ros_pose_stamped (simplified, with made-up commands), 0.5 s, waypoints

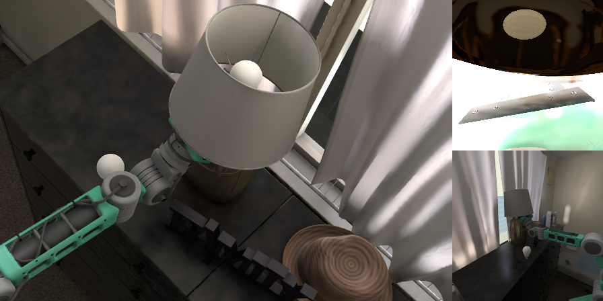R 470 -521 366, 40 -54 74, 88 45 -14, 67. Camera -161 -346 1271, 48 -15 -87, -2 -99 16
pose: {position: {x: 0.4701, y: -0.5205, z: 0.3657}, orientation: {x: 0.128, y: 0.339, z: -0.506, w: 0.783}}
gripper: {position: 0.0672}

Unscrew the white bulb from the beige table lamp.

pose: {position: {x: 0.4747, y: -0.5252, z: 0.3947}, orientation: {x: 0.121, y: 0.284, z: -0.555, w: 0.773}}
